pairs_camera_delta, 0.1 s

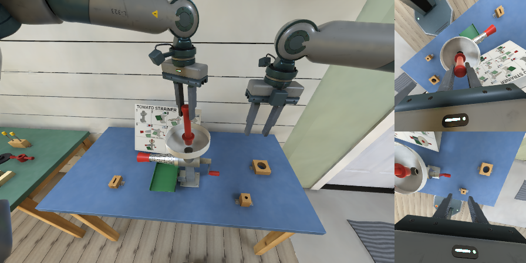R 199 0 466, -3 76 65, 100 4 1, 50. L -36 -61 485, 0 75 66, -86 -34 39, 33. Base. Camera 690, 0 -76 -64

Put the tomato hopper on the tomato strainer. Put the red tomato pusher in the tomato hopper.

R: position x=-1 y=+0 z=+0 rotation rx=-0.1 ry=+0.1 rz=-0.1 | L: position x=-1 y=+10 z=+7 rotation rx=-0.1 ry=-0.1 rz=+0.0 grip=-15 | base forward=+0 left=+0 turn_left=+0.0
